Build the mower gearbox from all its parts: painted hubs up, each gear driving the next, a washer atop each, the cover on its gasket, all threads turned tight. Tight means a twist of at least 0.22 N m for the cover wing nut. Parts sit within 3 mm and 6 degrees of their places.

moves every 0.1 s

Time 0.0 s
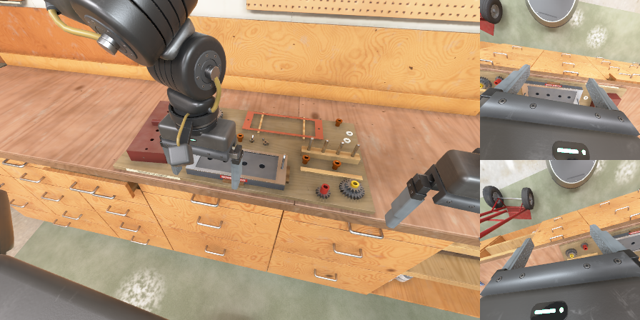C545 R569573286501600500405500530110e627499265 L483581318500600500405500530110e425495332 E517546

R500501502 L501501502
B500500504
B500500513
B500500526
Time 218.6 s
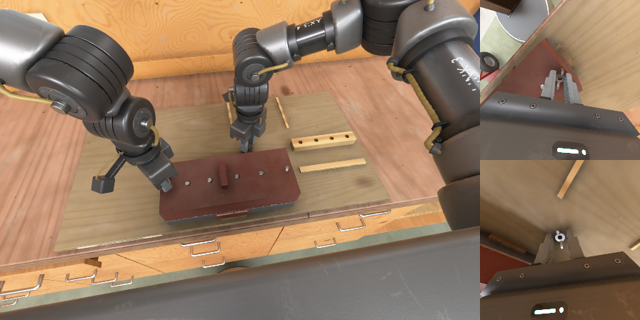C556 R505635351500600500558500581020e558537342 L455613308500600500429500570017e400518311 E491557

hold
hold
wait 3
R500495500
R500486499500498500500
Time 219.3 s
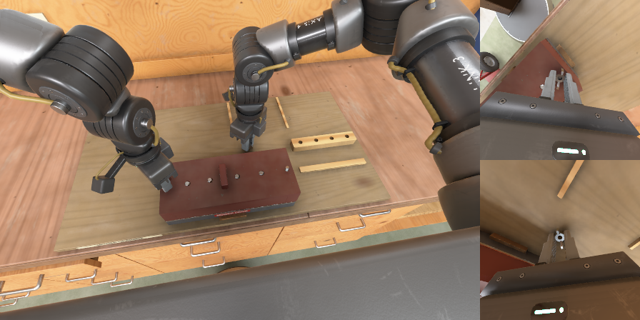C556 R505633351500600500558500581017e558537342 L455613308500600500429500570017e400518311 E491557

R502473497500493500500
R505464493500486500500
R509464489500477500500
R512471486500469500500
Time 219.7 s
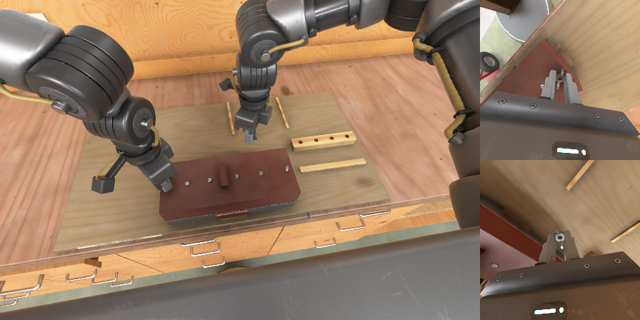C556 R507620348500600501537499593017e562527341 L455613308500600500429500570017e400518311 E491557

R513479484499466499500
R513485484499465499500e512478493
R512490484499466500500e511480493
R513493485500466500500
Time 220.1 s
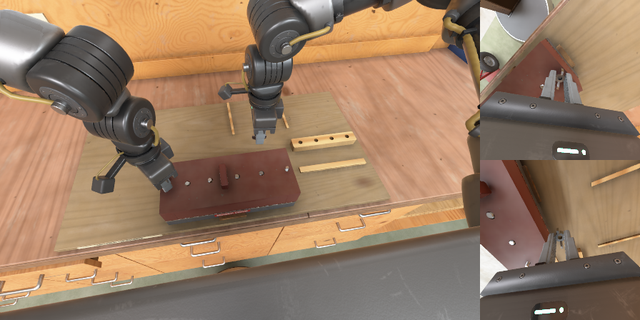C556 R512614342500600500489500599017e567519338 L455613308500600500429500570017e400519311 E491557

R513494485500465500500
R513494484500465500500
R513494484499466500500
R513495484500466499500
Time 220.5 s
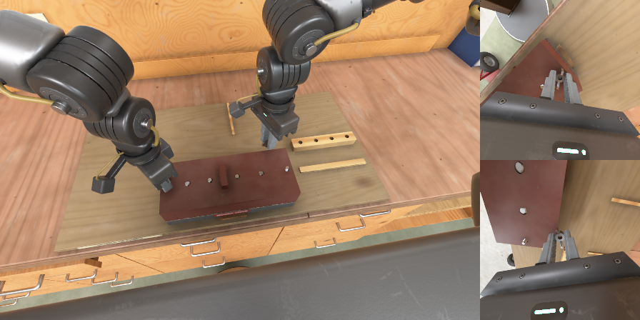C556 R518611336500600500444500583017e572514336 L455613308500600500429500570017e400519311 E491557

R513495485500466499500
R512495484500465500500
R512495484499465500500e511488493
R513495484499465500500
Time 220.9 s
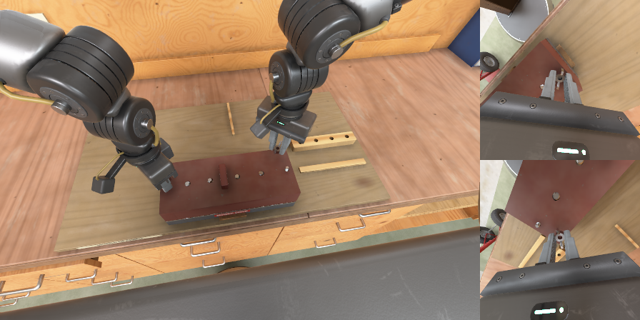C556 R523608329500600500411500546017e576511334 L455613308500600500429500570017e400519311 E491557

R513495485500466499500
R512495485500466500500
R512495485500468500500
R511497487500472500500
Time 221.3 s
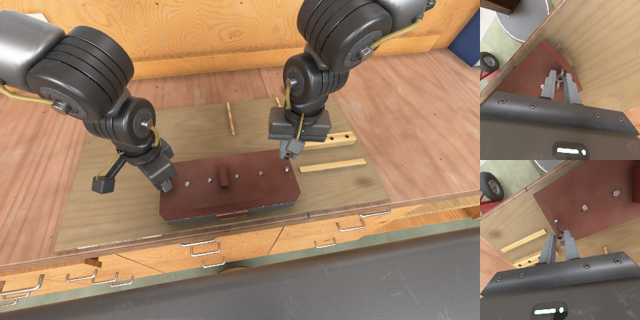C556 R528606323500600501400500502017e581509332 L455613308500600500429500570017e400519311 E491557

R507501491500481499500
R503505496499491499500
R501506498499496500500
R501505499500498500500
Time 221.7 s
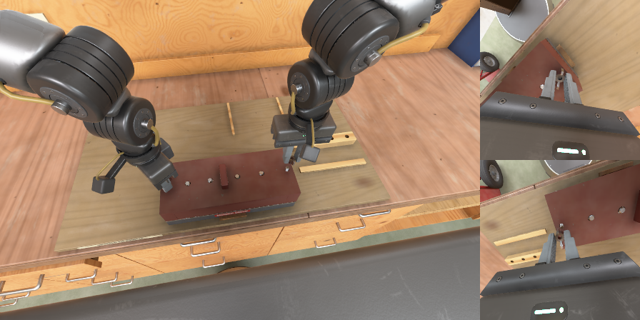C556 R529607321500600500401500488017e582509332 L455613308500600500429500570017e400519311 E491557

hold
hold
hold
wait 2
R499502500499500500500
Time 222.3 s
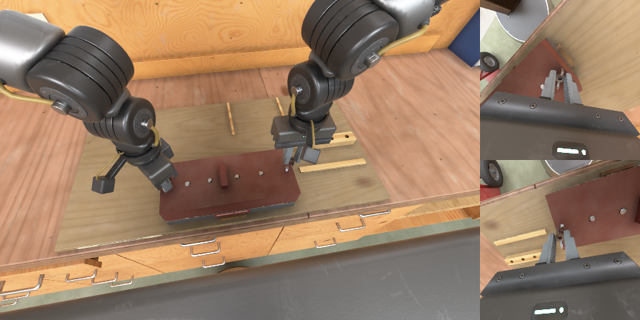C556 R529608321501600500401501488017e582510332 L455613308500600500429500570017e400519311 E491557

R497502501498500500500
R497501502497500500500e499497498
R497501502497500500500
hold
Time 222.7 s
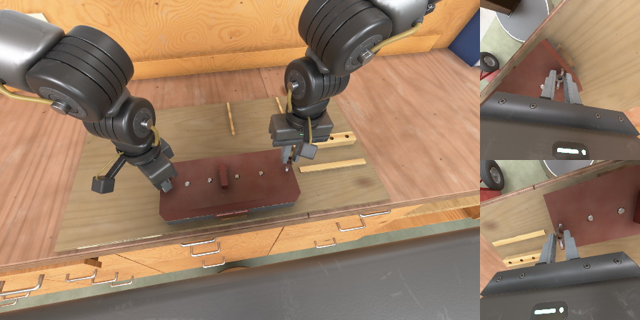C556 R528608322501600497401500488017e581509332 L455613308500600500429500570017e400518311 E491557

hold
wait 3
R500501499
R500503498
R500505496
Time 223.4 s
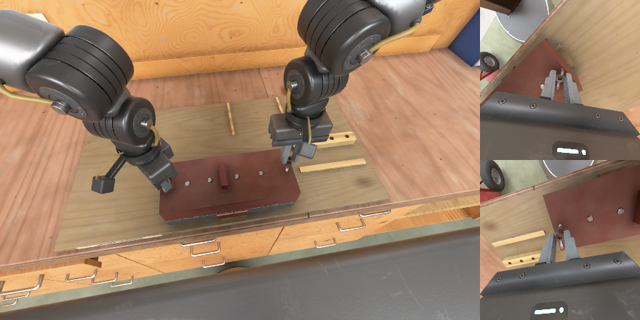C556 R528608321501600496401500488017e581510332 L455613308500600500429500570017e400518311 E491557

R500506496
R499505496
R499505496
R500505497
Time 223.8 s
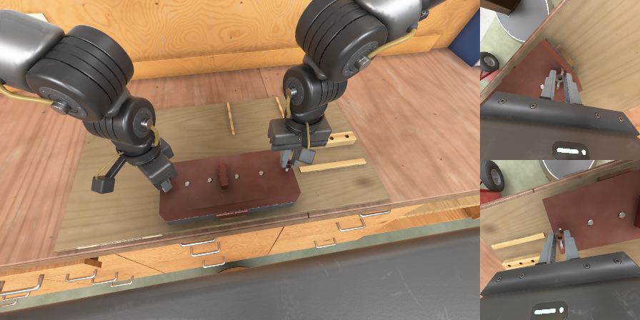C556 R528610320501600496401500488017e580511333 L455613308500600500429500570017e400518311 E491557

R500506498
R500507499
R500507500
R500507500
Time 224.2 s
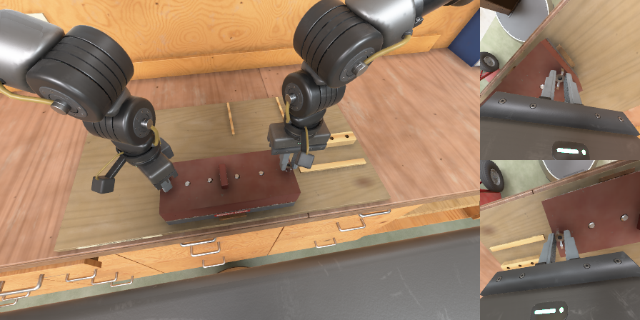C556 R528612319501600496401500488017e580513334 L455613308500600500429500570017e400518311 E491557

R500507500
R500505500
R500501500
hold
hold
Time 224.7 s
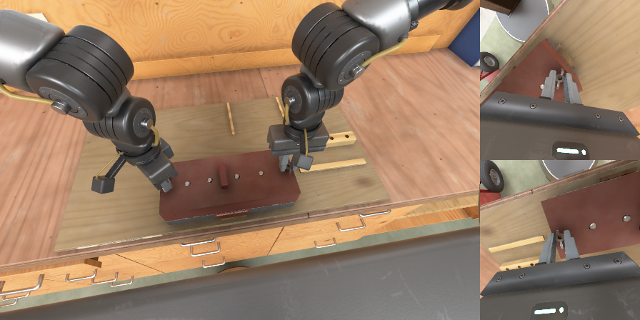C556 R528613319501600496401500488017e579514334 L455613308500600500429500570017e400518311 E491557

hold
hold
hold
R500501500500500500512
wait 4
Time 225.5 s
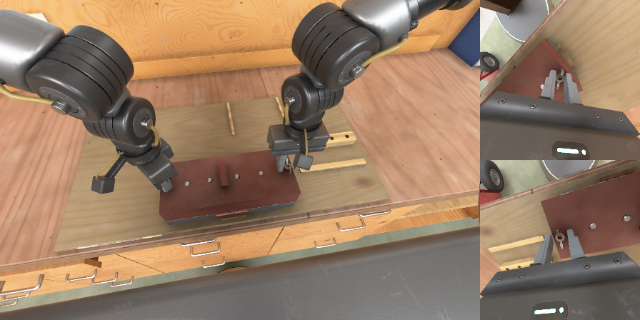C556 R528613319501600496401500488029e579514334 L455613308500600500429500570017e400518311 E491557

R500497500
R500490500
R500480500
R500472499501500500500
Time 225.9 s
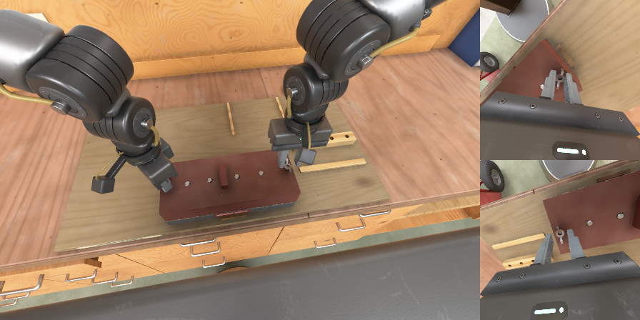C556 R528607319500600496401500488029e580511333 L455613308500600500429500570017e400518311 E491557

R500478499502500500500
R500492499502500500500
R500504500502500500500
R500506500
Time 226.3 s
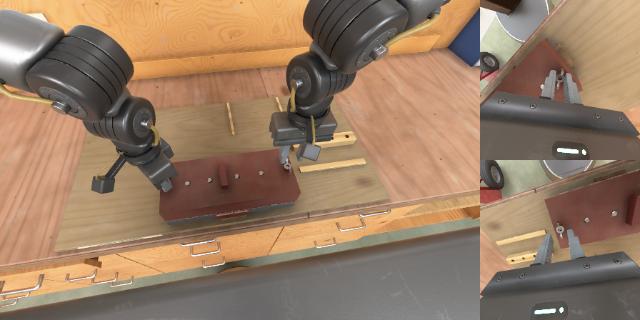C556 R528604319500600500401500488029e581506330 L455613308500600500429500570017e400518311 E491557

R500504500
hold
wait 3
R500506500
R500511499
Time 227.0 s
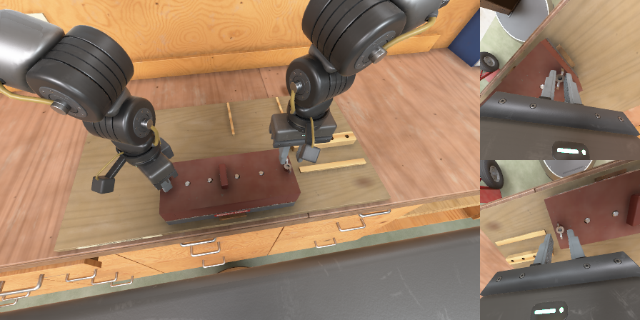C556 R528605319500600500401500488029e581507331 L455613308500600500429500570017e400518311 E491557

R500517499
R500519500
R500518500e495508505
R500514500
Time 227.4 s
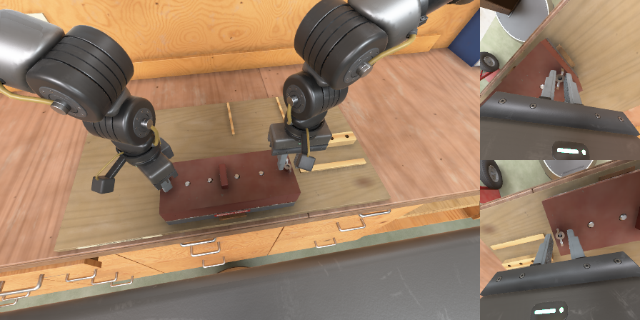C556 R528611319500600500401500488029e579512334 L455613308500600500429500570017e400518311 E491557

hold
R500504500
hold
R500501500501500500471
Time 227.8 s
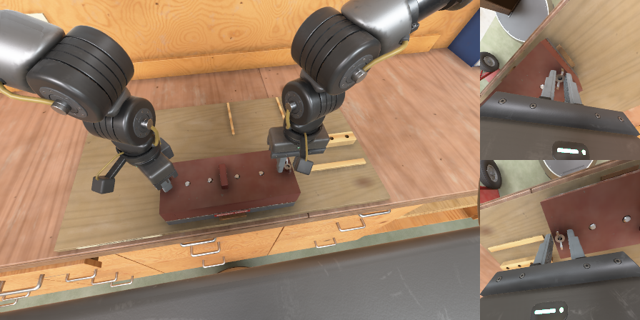C556 R528613319500600500401500488029e578514335 L455613308500600500429500570017e400519311 E491557

hold
hold
hold
hold
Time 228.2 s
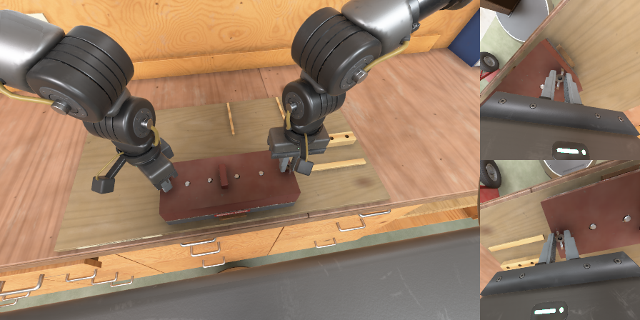C556 R528613319500600501401501488017e578513335 L455613308500600500429500570017e400519311 E491557

hold
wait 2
R500501500500522500500 L500501500500522500500
R499501500500545501500 L500501500500544500500
R499501500500557501500e501495498 L500501500500556500500
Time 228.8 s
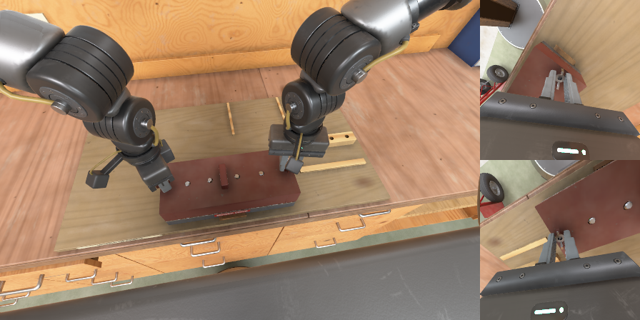C556 R528613319500600500401500517017e578514335 L455613308500600500451500587017e400519311 E491557

R500501500500557501500 L500501500500557500500
R500501500500558500500 L500501500500557500500e500495498
R500501500500559500500 L500501500500558500500
R500501500500558500500e500495498 L500501500500557500500
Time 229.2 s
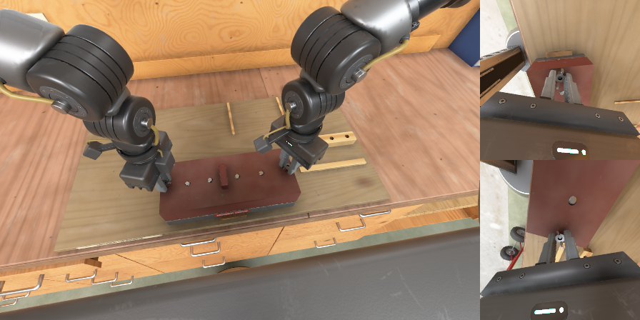C556 R528613319500600500444500583017e578513334 L455613308500600500528500596017e400519311 E491557

R500501500500557500500 L500501500500557500500
R500501500500558500500e499493497 L500501499500557500500
R500501499500558500500 L501501499500557500500
R500501499500558500500 L500501499500557500500
